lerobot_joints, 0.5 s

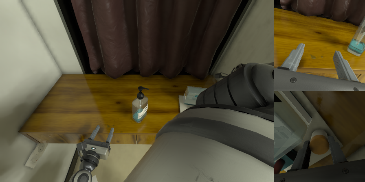R joints 112 114 -146 45 -69 59 103, 20 -740 807, 0 0 -100, 12 -99 0, 37. L joints 35 14 -95 80 99 24 124, 383 -150 812, 52 -84 -17, -85 -53 0, 62. Torso joints 461. Base. Head -48 45. Camera 94 -60 1337, 47 -52 -71, -74 -67 0
{"right_j1.pos": 111.6, "right_j2.pos": 113.6, "right_j3.pos": -146.5, "right_j4.pos": 45.0, "right_j5.pos": -68.6, "right_j6.pos": 58.9, "right_j7.pos": 102.7, "right_grip.pos": 33, "left_j1.pos": 35.0, "left_j2.pos": 14.4, "left_j3.pos": -95.0, "left_j4.pos": 80.2, "left_j5.pos": 98.8, "left_j6.pos": 24.4, "left_j7.pos": 124.2, "left_grip.pos": 56, "t1.pos": 461.4, "forward.pos": 0.0, "left.pos": 0.0, "turn_left.pos": 0.0, "pan.pos": -47.9, "tilt.pos": 45.1}

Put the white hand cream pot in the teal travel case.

{"right_j1.pos": 94.1, "right_j2.pos": 115.6, "right_j3.pos": -128.6, "right_j4.pos": 53.6, "right_j5.pos": -69.1, "right_j6.pos": 61.6, "right_j7.pos": 106.3, "right_grip.pos": 26, "left_j1.pos": 35.0, "left_j2.pos": 14.5, "left_j3.pos": -95.0, "left_j4.pos": 80.2, "left_j5.pos": 98.7, "left_j6.pos": 24.4, "left_j7.pos": 124.3, "left_grip.pos": 56, "t1.pos": 461.4, "forward.pos": -0.3, "left.pos": 0.0, "turn_left.pos": 0.0, "pan.pos": -47.9, "tilt.pos": 45.1}
